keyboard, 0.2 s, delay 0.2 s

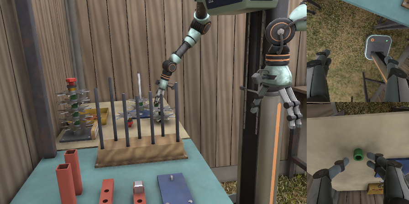R 0 384 1481, -38 92 -4, 10 0 -99, 42, tips 0 -30 146, 12 29 147, -12 29 147. L 337 233 667, 0 100 0, -36 0 93, 126, tips 0 75 145, 12 -74 147, -12 -74 147. Base. Camera 422, -1 25 97, 100 5 0

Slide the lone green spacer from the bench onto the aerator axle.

R> f3
